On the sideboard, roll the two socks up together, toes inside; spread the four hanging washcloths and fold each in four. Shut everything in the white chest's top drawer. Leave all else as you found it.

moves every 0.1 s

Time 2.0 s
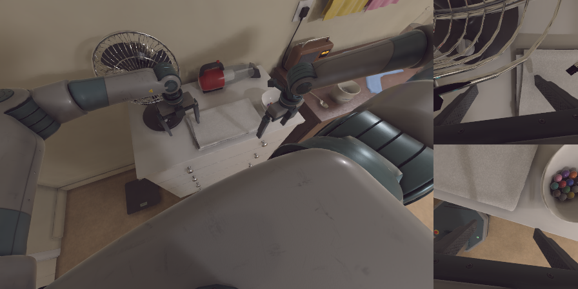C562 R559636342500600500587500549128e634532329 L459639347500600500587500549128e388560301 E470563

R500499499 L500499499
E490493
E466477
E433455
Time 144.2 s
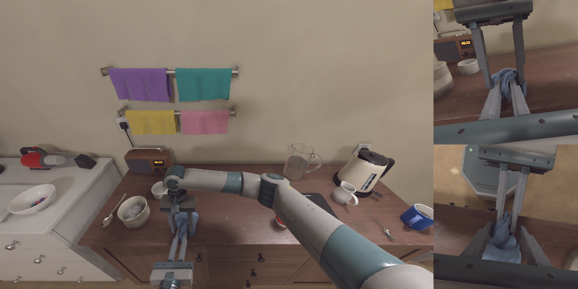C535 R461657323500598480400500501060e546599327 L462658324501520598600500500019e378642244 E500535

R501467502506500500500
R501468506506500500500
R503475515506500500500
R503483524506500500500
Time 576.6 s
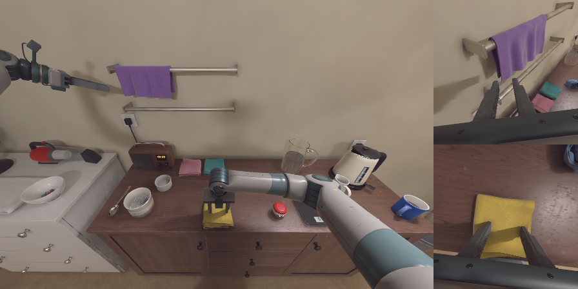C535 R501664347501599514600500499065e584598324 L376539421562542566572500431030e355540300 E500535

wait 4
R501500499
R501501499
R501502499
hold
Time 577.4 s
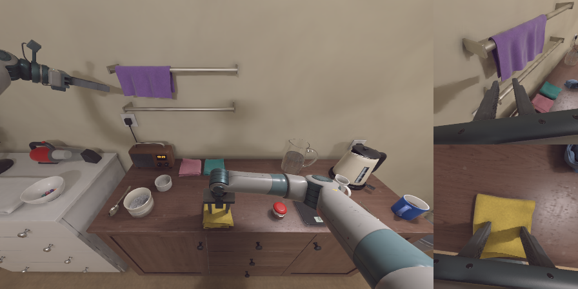C535 R501664347501599514600500499065e584598324 L376539421562542566572500431030e355540300 E500535

R501501499
R501501499
R501501499
R501501499
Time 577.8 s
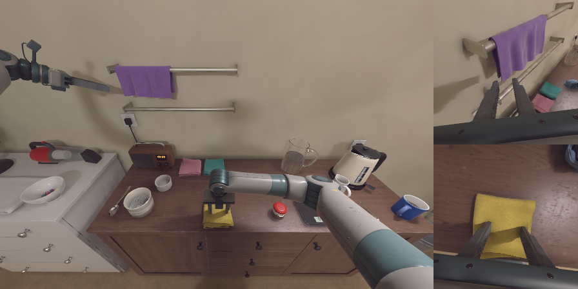C535 R501665347501599514600500499065e584599324 L376539421562542566572500431030e355540300 E500535

hold
R501501499
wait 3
R503500499
R508500500
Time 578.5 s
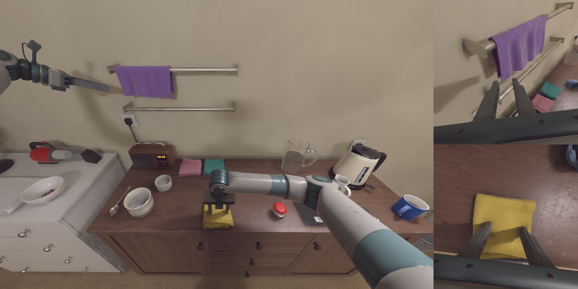C535 R501665347501599514600500499065e584599323 L376539421562542566572500431030e355540300 E500535

R514500500
R521501501
R525501500
R526501500
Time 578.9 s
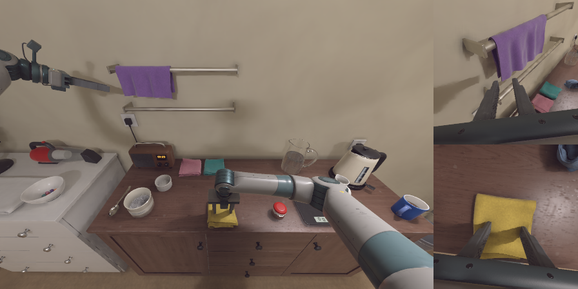C535 R507665347500599514600500499065e590598322 L376539421562542566572500431030e355540300 E500535

R526500500
R527501501
R527501501
R527501501
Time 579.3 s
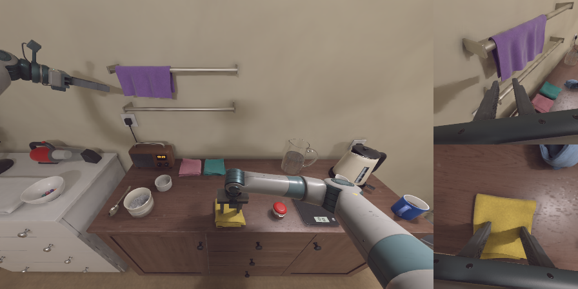C535 R516665348500599514600500499065e598598319 L376539421562542566572500431030e355540300 E500535

R527501501500500500500
R527501501
R527501501
R527500501
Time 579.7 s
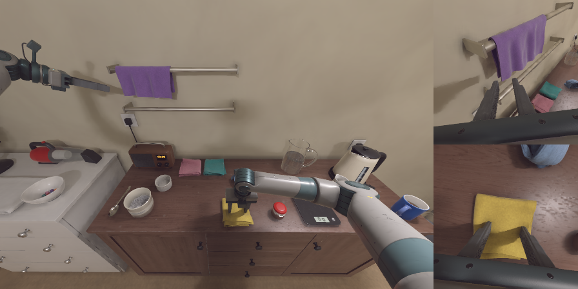C535 R525665348500599514600500499065e607596315 L376539421562542566572500431030e355540300 E500535

R527500501
R527501501
R527501500
R526501500
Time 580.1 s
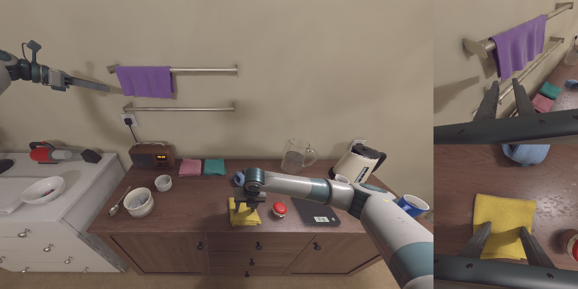C535 R534665349500599514600500499065e614595311 L376539421562542566572500431030e355540300 E500535

R524501500
R520501500500500500500
R513501500
hold
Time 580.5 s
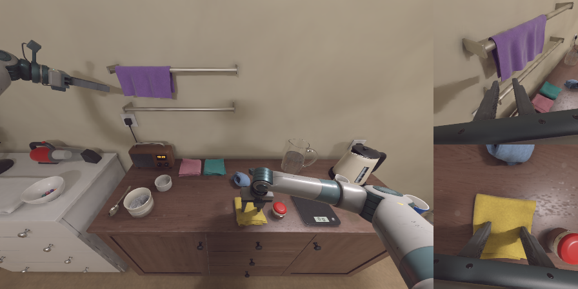C535 R540665349500599514600500499065e619593308 L376538421562542566572500431030e355540300 E500535

R503501499
R502501499
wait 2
R501489500
R501478502
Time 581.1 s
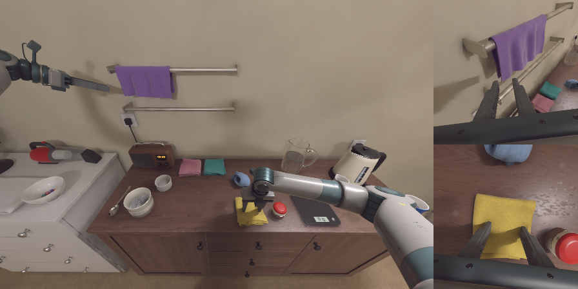C535 R541665349500599514600500499065e620593308 L376539421562542566572500431030e355540300 E500535

R497464505
R492455509502499501500
R483452515506496502500
R476453520510493504500
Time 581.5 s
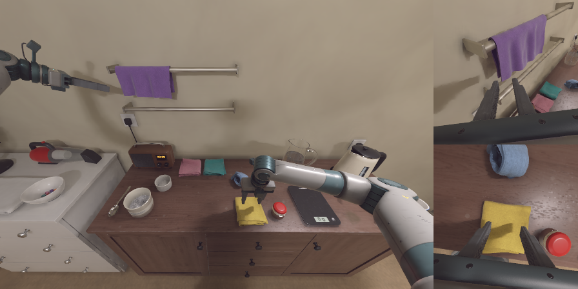C535 R538650353499599517600501501065e619587311 L376538421562542566572500431030e355540300 E500535

R472455523511491504500e488481516
R471456524512491505500e487482515
R469456524512492505500e487482515
R469456523511492505500
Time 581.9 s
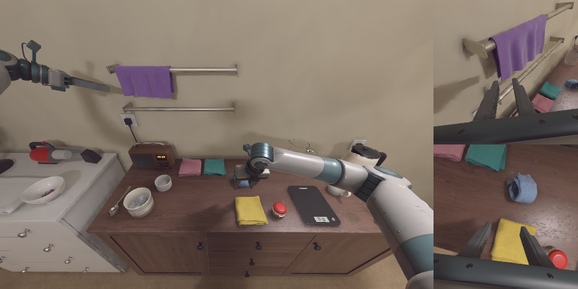C535 R527634361491595530599506512065e615580317 L376539421562542566572500431030e355540300 E500535

R469455523511492504500
R470455524511492504500
R470455524512492505500
R470456523512492505500
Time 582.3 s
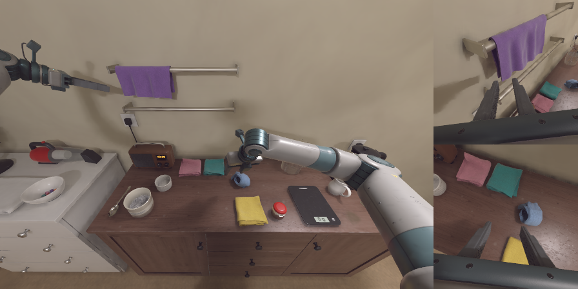C535 R516618371483589542597508523065e609574322 L376539421562542566572500431030e355540300 E500535

R469455523512492505500
R469456523511492505500
R469455523511492505500e483483511
R469456523511492505500e484484510
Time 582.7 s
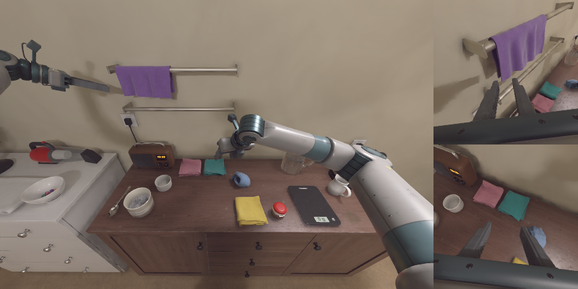C535 R505603380473582551594510534065e603568326 L376539421562542566572500431030e355540300 E500535

R468457524511492504500e480483511
R467458524511493504500
R466459525510493504500
R466459525510494504500
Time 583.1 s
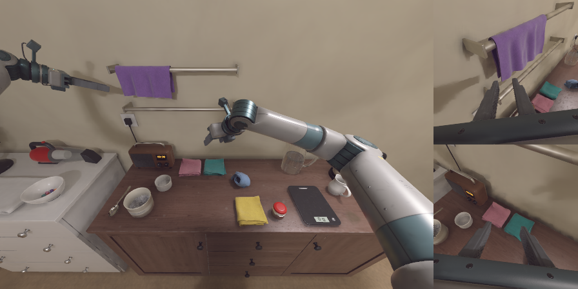C535 R493587389465573558590509544065e596562330 L376538421562542566572500431030e355540300 E500535

R466460525510494505500
R466460524510494505500
R467460524510493504500
R466459524510493504500
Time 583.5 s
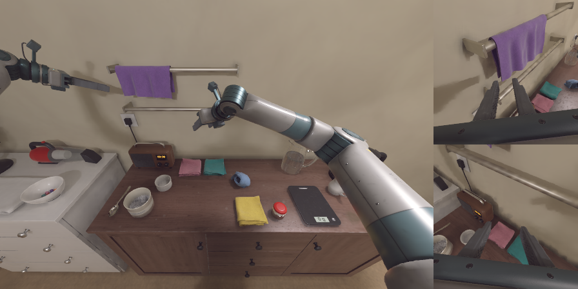C535 R480573399456564563585508552065e587558333 L376538421562542566572500431030e355540300 E500535

R466460525510493504500e473486507
R466460525510494504500e472484507
R466460524510494504500
R466459524510494504500
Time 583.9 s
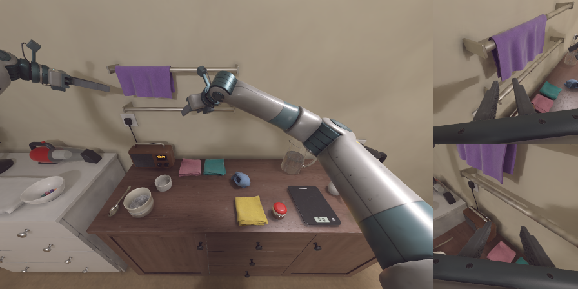C535 R467559408448555566580504559065e577552336 L376539421562542566572500431030e355540299 E500535

R466460524509493504500
R468461523509493504500
R473467519508495504500
R481475513507497503500
